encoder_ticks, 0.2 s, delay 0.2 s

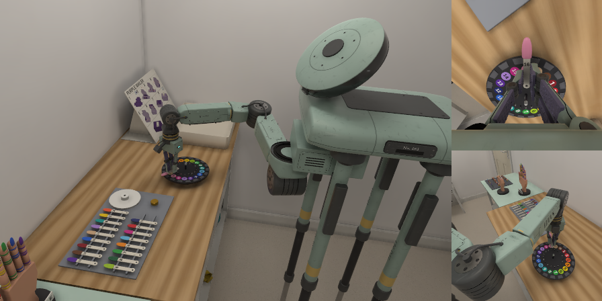R joints 77 101 -87 102 -79 93 -34, 672 -222 73, -3 -4 -100, 86 -52 0, 12. Torso joints 618. Base. Camera 358 928 853, 7 -86 -50, -99 -12 7
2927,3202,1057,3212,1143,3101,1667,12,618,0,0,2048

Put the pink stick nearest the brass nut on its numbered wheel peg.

2927,3198,1051,3215,1137,3095,1669,9,618,0,0,2048
